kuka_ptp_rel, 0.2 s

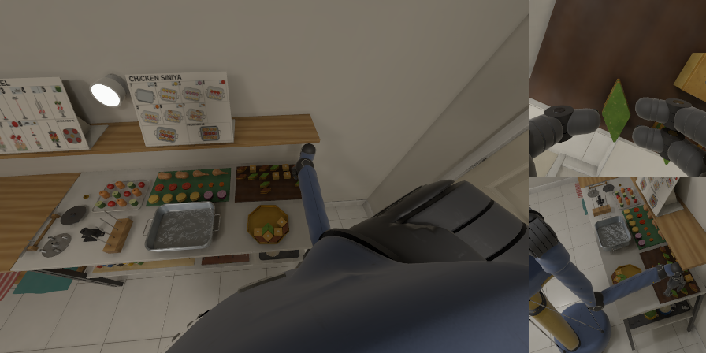R joints 5 9 23 98 22 -108 -43, 606 -565 43, 0 1 -100, 100 -5 0, 31, tips 0 -28 158, 15 26 160, -15 26 161. Torso joints 930. Base. Head -29 52. Camera 121 -43 949, 54 -30 -79, -48 -88 0

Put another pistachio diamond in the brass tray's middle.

PTP_REL {A1 -0.08, A2 -0.27, A3 0.22, A4 -0.46, A5 -0.04, A6 0.66, A7 -0.20}
GRIP(31.3)
